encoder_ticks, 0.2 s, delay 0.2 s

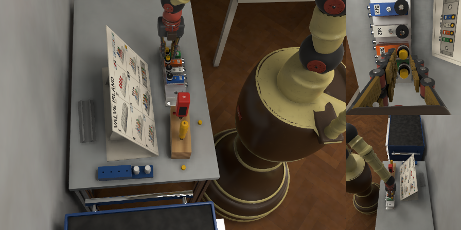R joints 30 13 39 98 0 30 -120, 463 -249 130, 0 0 -100, 100 0 0, 23. Torso joints 313. Base. Camera 616 617 1280, -11 -45 -89, -99 10 7
2390,2197,2490,3166,2048,2384,681,23,313,0,0,2048

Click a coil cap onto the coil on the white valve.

2339,2082,2471,3255,2048,2430,732,31,313,0,0,2048
